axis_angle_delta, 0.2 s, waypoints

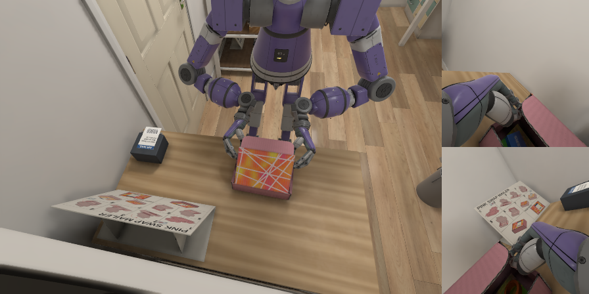R 425 -101 101, 79 47 -39, 52 -85 2, 2, tips 16 41 122, 23 59 128, 4 57 128, -12 49 120. L 427 95 101, 78 -48 -39, -53 -85 -2, 2, tips 16 -42 123, 23 -60 128, 5 -58 127, -12 -47 120. Base. Camera 830 -5 828, -50 -20 -84, -23 97 -10

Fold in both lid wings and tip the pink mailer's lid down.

right position: 0.1 0.8 -0.4; rotation: 0.27 0.54 0.80 2.4; gripper: 0.0; thumb: 0.1 0.5 -0.2; index: -0.1 -0.6 -0.2; middle: 0.0 -0.4 -0.2; ring: 0.0 -0.1 0.0
left position: 0.0 -0.8 -0.4; rotation: -0.13 0.50 -0.85 2.2; gripper: 0.0; thumb: 0.3 -2.0 -0.9; index: -0.3 2.3 -0.9; middle: 0.0 1.2 -0.5; ring: 0.0 -0.1 0.1
base: 0.0 0.0 0.0
